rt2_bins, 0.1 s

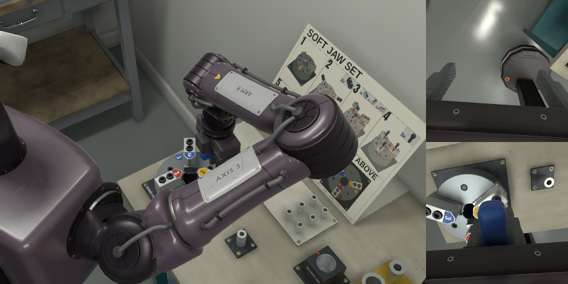R 416 -163 1042, 0 0 -100, -52 -85 0, 19. L 495 346 1214, 0 0 -100, 0 -100 0, 110. Base. Camera -191 -500 1973, 55 31 -78, 51 -86 1

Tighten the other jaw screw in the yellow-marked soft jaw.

0 129 128 128 128 128 84 255 128 128 128 128 128 128 0 128 128 128
